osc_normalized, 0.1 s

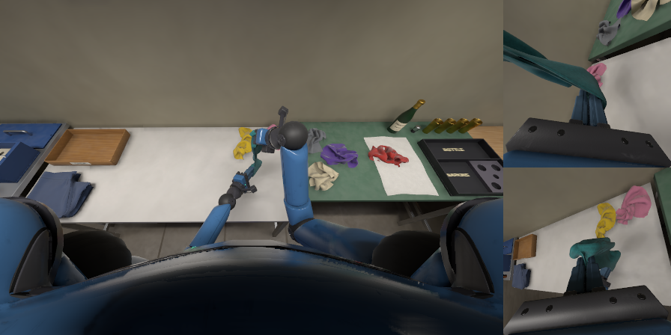R 506 -23 447, 55 37 -75, 10 -92 -38, 7. L 517 1 195, 85 -47 -25, -37 -19 -91, 6. Base. Head 0 60. Camera 97 0 950, 50 0 -87, 0 -100 0

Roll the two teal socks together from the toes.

[-0.003, 0.000, -0.009, -0.015, 0.010, -0.011, 0.84, -0.003, 0.000, 0.000, 0.096, -0.049, -0.024, 1.00, 0.000, 0.000, 0.000, 0.000, 0.000]
